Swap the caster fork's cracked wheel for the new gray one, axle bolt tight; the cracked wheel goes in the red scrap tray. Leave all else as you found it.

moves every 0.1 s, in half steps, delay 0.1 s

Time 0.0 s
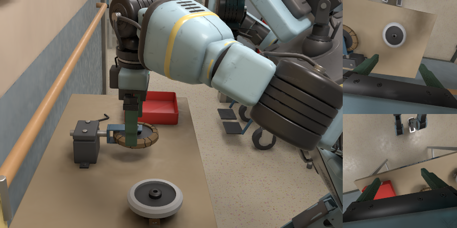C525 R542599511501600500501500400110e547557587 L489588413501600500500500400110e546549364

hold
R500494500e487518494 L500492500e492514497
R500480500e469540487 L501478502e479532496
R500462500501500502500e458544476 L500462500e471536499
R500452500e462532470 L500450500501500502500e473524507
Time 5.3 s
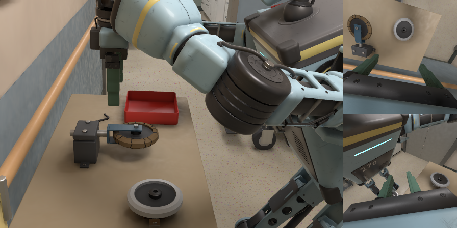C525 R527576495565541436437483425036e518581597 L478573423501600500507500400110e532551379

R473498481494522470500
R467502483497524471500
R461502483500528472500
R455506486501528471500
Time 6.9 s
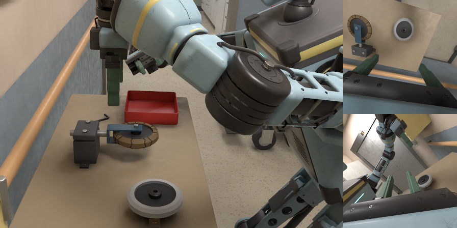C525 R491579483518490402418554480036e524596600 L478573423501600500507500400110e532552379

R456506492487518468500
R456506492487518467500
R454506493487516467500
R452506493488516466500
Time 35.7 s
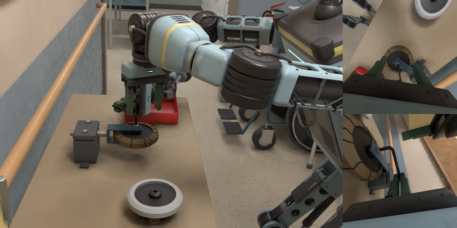C525 R468614491446500416500400501006e534576595 L489606474500600500414500450070e542560418

R488502477500470500500
R490502476503472501500
R494502481503480501500
R497502488502488499500
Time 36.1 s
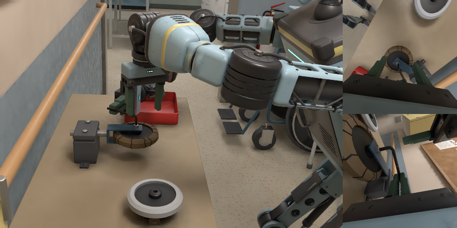C525 R466614487465500406500400500006e532573587 L489606474500600500414500450070e542560418

hold
hold
hold
R500486500 L500500500500500500460
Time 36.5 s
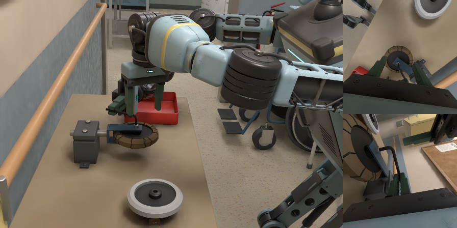C525 R466614486468500405499400500006e531572584 L489606474500600500414500450070e542560418

R500470500500500500500
R497456503496504495500
R494456507491510489500
R489466511485518484500
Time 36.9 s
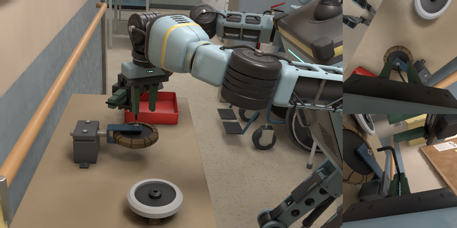C525 R466608486466500406497400502006e531569585 L489606474500600500414500450030e542560418

R486476512482522481500
R484482513478522479500
R484480513477522479500
R486482514477522479500
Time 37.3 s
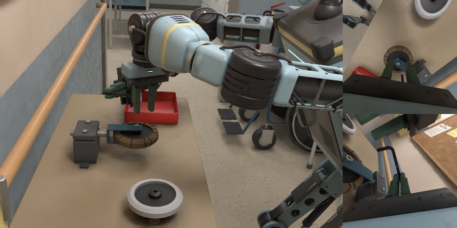C525 R463602489452493413484403517006e533572591 L489606474500600500414500450030e542560418

R487480516475522480500
R486482514475520480500
R485484517475520480500 L500500500500508500500
R487490516477520479500 L500500500500544500500
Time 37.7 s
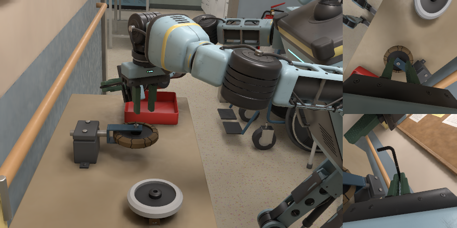C525 R460598492437486423474411537006e534579595 L489606474500600500413500450030e542560418

R490494519478522477500 L500500500500584500500
R493502520479522476500 L500500500500602500500
R494506522482522473500 L500500500498606501500e500500500
R494512522484522472500 L500500500498606501500
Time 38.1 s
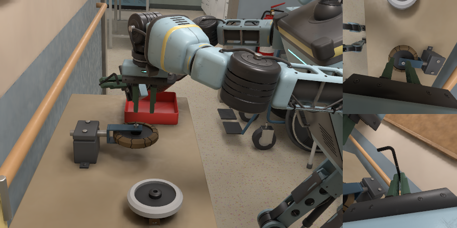C525 R458598496424487437467424556006e535580596 L489606474500600500400500508030e542561418

R496514523486522471500 L500500500500608500500
R499518524486522471500 L500502500499608498500e499502503
R497516525486524471500 L499500498499608498500
R499518524487524473500 L500498500500606500500
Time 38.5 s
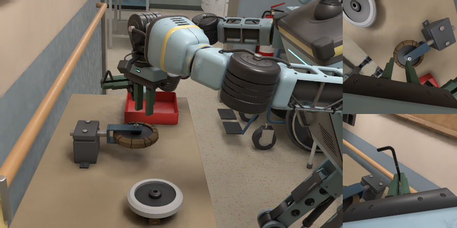C525 R457601501413499451462438569006e535577596 L489606474500600500436500577030e542562418

R503520523487524473500 L500502500500606500500
R505522524487524473500 L500500500498608501500e500498500
R509524522487522473500 L499502503498600501500
R516526519490520470500e498488494 L493508509500562500500
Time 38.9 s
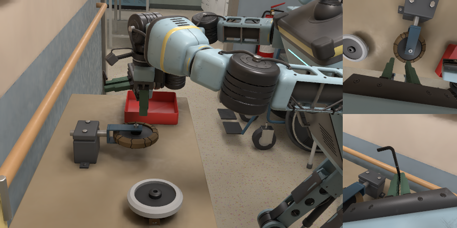C525 R458606507407514467464453581006e534576595 L489606474500600500509500600030e541562418

R523530519491520467500e498484494 L486520519500524500500
R526532517493518466500 L480532530
R528536517495516465500 L477542535
R531534518495516465500 L483544526
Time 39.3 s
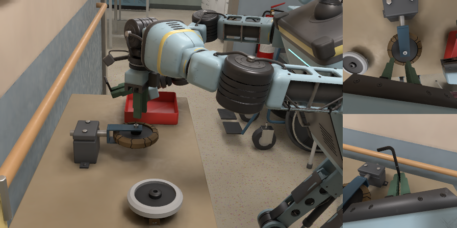C525 R463612510409534478466467588006e534574595 L486612479500600500528500596030e540564423

R533536517495516465500 L489542515
R534536514495518467500 L494540507
R536534514497518467500 L499534503
R539532512497518467500 L500520500
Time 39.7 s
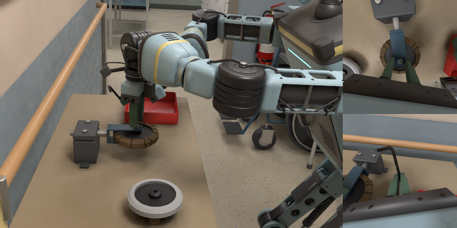C525 R470620514418556488471478593006e534573595 L484620482500600500527500596030e539569428

R542530513497518467500
R548528511497516465500
R551526509497514465500
R555524508498512464500
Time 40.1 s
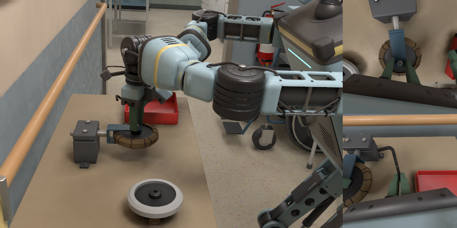C525 R480626516434575495478487597006e534573594 L484622482500600500527500596030e539570428

R558522505498510462500
R562518503498510462500
R564518502498510462500e499498498
R565516502498510462500
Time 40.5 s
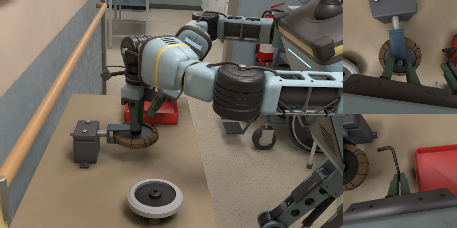C525 R493630517457590498483494598006e534574594 L484622482500600500527500596030e539570428

R565514502498510464500
R565516502499510461500
R564516502500510463500
R559524502501508465500
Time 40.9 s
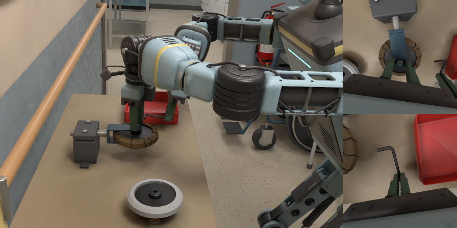C525 R507634518483599499489499599006e534575594 L484622482500600500527500596030e539570428

R553536502501508470500
R530544501500504483500
R511548500
R500540500500500500500
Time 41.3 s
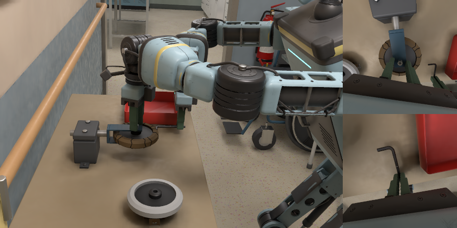C525 R516641518500600500493500600006e534580593 L484622482500600500527500596030e539570428

R498528501
R500514500
hold
hold
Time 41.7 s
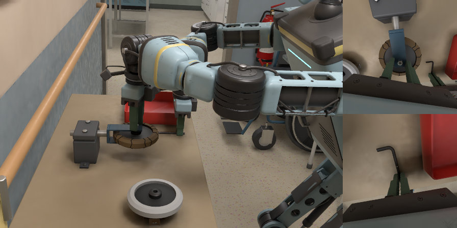C525 R516646518500600500494500600006e534583593 L484622482500600500527500596030e539570428

R501506502502500499540 L500500500500500500470
R501506502502500499540e497494499 L500500500
R501506497500500500540
hold
R501506491
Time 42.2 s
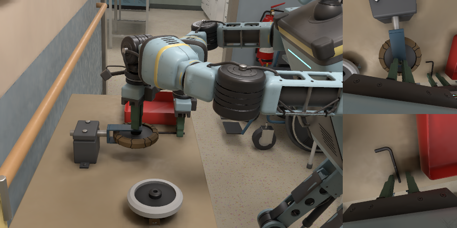C525 R516646519500600501494499600039e534582593 L484622482500600499527501596012e539571428

hold
R500504496
R500492496
R500474496 L498500501502492499500e499492503
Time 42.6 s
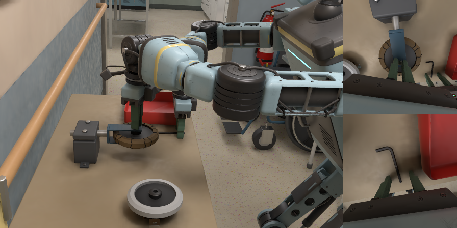C525 R516646519500600501494499600048e534582593 L484622482500600499527501596012e539571428

R499452496 L498500501502454499500e502492499
R499444498497502503500 L498500501500412500500
R499456492493508509500 L497500499501392502500
R496472489492516516500 L497500499501390502500
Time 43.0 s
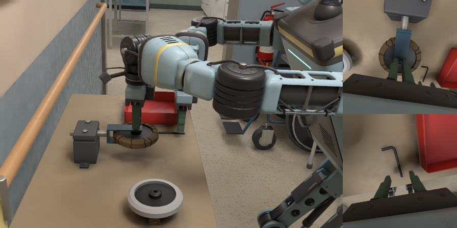C525 R516637518499600500494500600050e534578593 L484622482501600500494500600012e539570428

R493486483489520522500 L497502499501388502500e501496497
R493492481486522525500 L497502499500388500500
R494496481483522526500 L499502498500388500500
R494496481482522525500 L499502498501386502500
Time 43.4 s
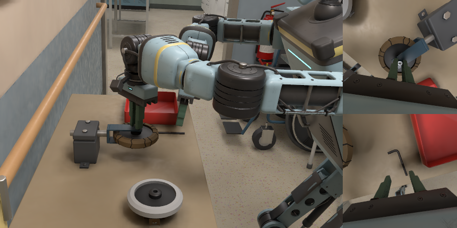C525 R515633515484598493507508599050e534577595 L484622482500600500423500564012e539570428

R494496481481522523500 L499502498501388502500e499498498
R496496480482520525500 L499502498500388500500
R497496482482520525500 L499502498500388500500
R497494482479520523500 L499502498500388500500e499500503
